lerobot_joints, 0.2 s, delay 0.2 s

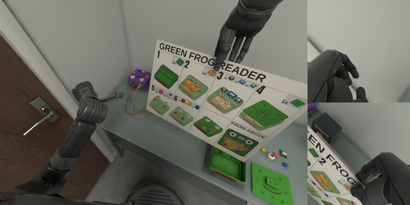R joints 142 36 -110 108 -72 87 -101, 391 -137 476, -22 5 -97, 94 -24 -23, 0, tips 16 41 124, 21 53 125, 5 51 124, -12 48 122, -27 51 108. L joints 11 27 -16 131 -31 -92 50, 449 340 251, 44 37 -82, -63 -53 -57, 9, tips 18 -30 107, 18 -64 108, 7 -43 74, -10 -40 66, -21 -39 60. Torso joints 379. Base. Head 6 49. Camera 69 8 668, 65 7 -75, 10 -99 0
{"right_j1.pos": 141.8, "right_j2.pos": 36.1, "right_j3.pos": -110.3, "right_j4.pos": 107.8, "right_j5.pos": -71.5, "right_j6.pos": 86.6, "right_j7.pos": -100.9, "right_grip.pos": 0, "right_thumb_x.pos": 16.2, "right_thumb_y.pos": 40.6, "right_thumb_z.pos": 123.9, "right_index_x.pos": 21.1, "right_index_y.pos": 53.4, "right_index_z.pos": 125.5, "right_middle_x.pos": 5.1, "right_middle_y.pos": 50.9, "right_middle_z.pos": 124.1, "right_ring_x.pos": -12.4, "right_ring_y.pos": 47.9, "right_ring_z.pos": 121.7, "right_little_x.pos": -27.5, "right_little_y.pos": 50.9, "right_little_z.pos": 108.4, "left_j1.pos": 11.4, "left_j2.pos": 26.9, "left_j3.pos": -15.8, "left_j4.pos": 131.1, "left_j5.pos": -30.6, "left_j6.pos": -92.5, "left_j7.pos": 49.9, "left_grip.pos": 9, "left_thumb_x.pos": 17.8, "left_thumb_y.pos": -29.8, "left_thumb_z.pos": 106.5, "left_index_x.pos": 17.5, "left_index_y.pos": -64.2, "left_index_z.pos": 108.0, "left_middle_x.pos": 6.7, "left_middle_y.pos": -43.4, "left_middle_z.pos": 74.3, "left_ring_x.pos": -9.7, "left_ring_y.pos": -40.0, "left_ring_z.pos": 65.9, "left_little_x.pos": -21.1, "left_little_y.pos": -39.2, "left_little_z.pos": 59.5, "t1.pos": 378.7, "forward.pos": 0.0, "left.pos": 0.0, "turn_left.pos": 0.0, "pan.pos": 5.9, "tilt.pos": 48.7}

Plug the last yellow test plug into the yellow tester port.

{"right_j1.pos": 133.2, "right_j2.pos": 21.5, "right_j3.pos": -110.1, "right_j4.pos": 102.2, "right_j5.pos": -75.5, "right_j6.pos": 77.6, "right_j7.pos": -97.0, "right_grip.pos": 0, "right_thumb_x.pos": 16.3, "right_thumb_y.pos": 72.4, "right_thumb_z.pos": 107.0, "right_index_x.pos": 19.1, "right_index_y.pos": 31.0, "right_index_z.pos": 113.3, "right_middle_x.pos": 4.7, "right_middle_y.pos": 42.5, "right_middle_z.pos": 119.6, "right_ring_x.pos": -11.7, "right_ring_y.pos": 44.8, "right_ring_z.pos": 120.2, "right_little_x.pos": -27.5, "right_little_y.pos": 50.9, "right_little_z.pos": 108.4, "left_j1.pos": 11.3, "left_j2.pos": 26.9, "left_j3.pos": -15.8, "left_j4.pos": 131.1, "left_j5.pos": -30.6, "left_j6.pos": -92.3, "left_j7.pos": 50.0, "left_grip.pos": 10, "left_thumb_x.pos": 17.7, "left_thumb_y.pos": -29.0, "left_thumb_z.pos": 106.4, "left_index_x.pos": 17.4, "left_index_y.pos": -64.8, "left_index_z.pos": 107.8, "left_middle_x.pos": 6.6, "left_middle_y.pos": -43.5, "left_middle_z.pos": 73.7, "left_ring_x.pos": -9.7, "left_ring_y.pos": -40.0, "left_ring_z.pos": 65.7, "left_little_x.pos": -20.9, "left_little_y.pos": -39.2, "left_little_z.pos": 59.6, "t1.pos": 379.2, "forward.pos": 0.0, "left.pos": 0.0, "turn_left.pos": 0.0, "pan.pos": 6.0, "tilt.pos": 48.7}
